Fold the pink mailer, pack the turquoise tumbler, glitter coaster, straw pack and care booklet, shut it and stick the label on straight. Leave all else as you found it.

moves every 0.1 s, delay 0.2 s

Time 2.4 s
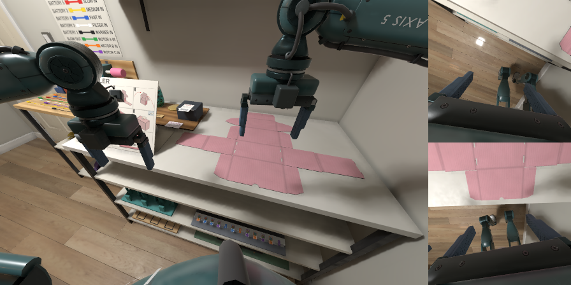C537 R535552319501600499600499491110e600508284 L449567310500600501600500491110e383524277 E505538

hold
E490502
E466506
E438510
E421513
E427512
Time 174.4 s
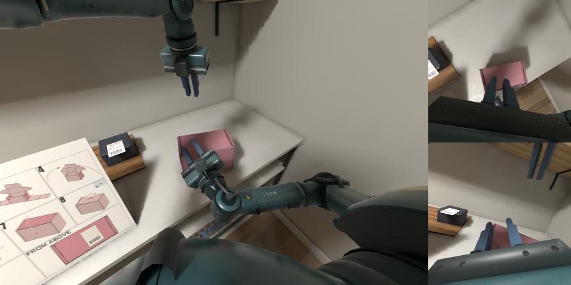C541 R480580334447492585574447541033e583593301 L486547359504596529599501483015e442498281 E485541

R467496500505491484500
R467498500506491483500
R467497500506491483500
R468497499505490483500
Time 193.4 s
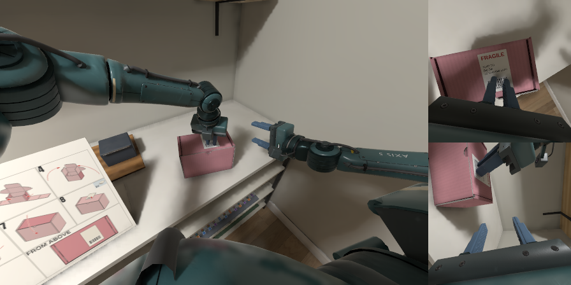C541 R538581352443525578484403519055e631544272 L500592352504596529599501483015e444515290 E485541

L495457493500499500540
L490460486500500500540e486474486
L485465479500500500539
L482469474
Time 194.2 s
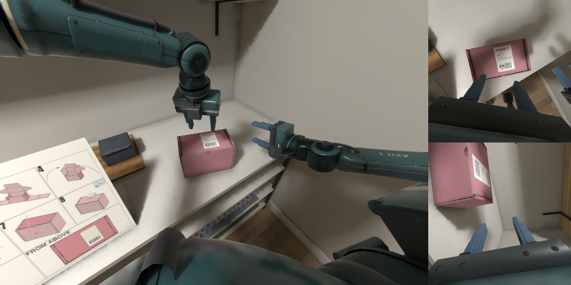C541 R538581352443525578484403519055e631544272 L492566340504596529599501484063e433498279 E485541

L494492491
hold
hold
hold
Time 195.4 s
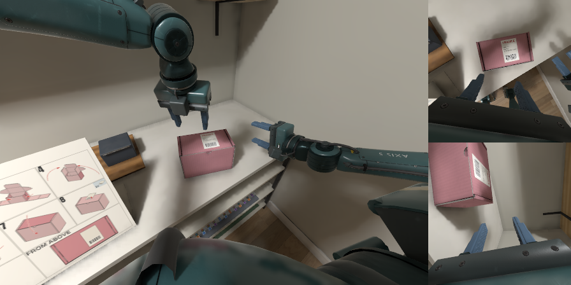C541 R538581352443525578484403519055e631544272 L487559332504596529599501484066e426492273 E485541

hold
hold
hold
hold
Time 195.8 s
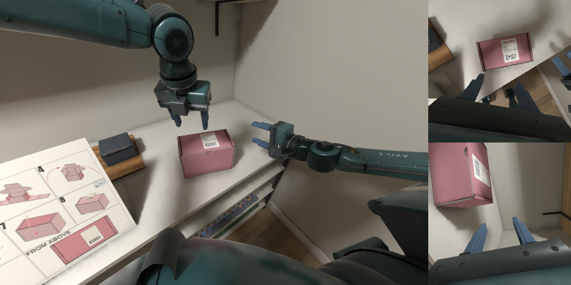C541 R538581352443525578484403519055e631544272 L487559332504596529599501484066e426492273 E485541

done
